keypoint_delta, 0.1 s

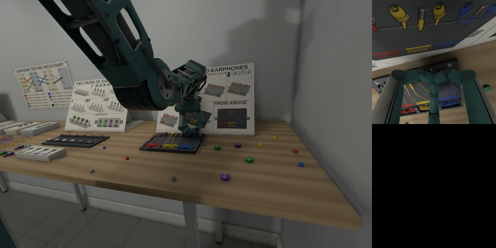R -6 235 625, 0 100 1, 45 0 -89, 0, tips 0 -8 136, 7 4 135, -7 4 134. Base. Camera 255, -3 30 95, 100 10 0

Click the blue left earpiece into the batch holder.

R500507500499500498499500498t500501499i499499500m501500500 B500500500
